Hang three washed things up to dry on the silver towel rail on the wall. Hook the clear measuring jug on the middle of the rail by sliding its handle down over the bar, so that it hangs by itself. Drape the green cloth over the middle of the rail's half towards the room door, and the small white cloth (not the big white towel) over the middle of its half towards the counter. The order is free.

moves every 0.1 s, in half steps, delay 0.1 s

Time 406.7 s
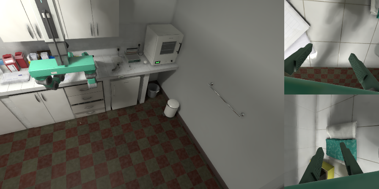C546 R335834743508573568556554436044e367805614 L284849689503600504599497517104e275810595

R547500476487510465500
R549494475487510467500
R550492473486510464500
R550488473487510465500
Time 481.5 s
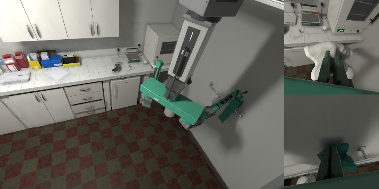C546 R833775529575559529535500406003e709773468 L588771669503555584600500496009e567807555

R508592502498500508500 L544484515500518500500
R508584502498500508500 L523492507
R506580502496500507500
R506566502496500505500
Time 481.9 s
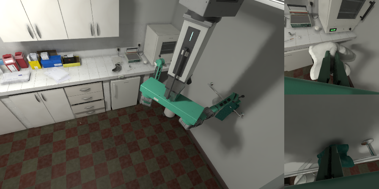C546 R835794529572564527536500407003e710777468 L596768671511555583599500487009e569803558

R505554504498500506500
R506548502498500506500
R504542501499500504500
R504544501499500504500e508512502
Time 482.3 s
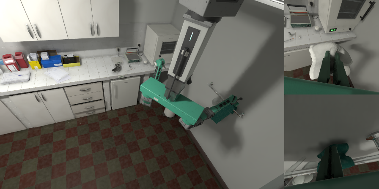C546 R836806530569568526536500407003e711779469 L596768671511555583599500487009e569803558

R504544501498500506500e510512503 Le499500502
R506540502498500506500e508502502
R504532501499500504500e508494502
R502524501e504496501
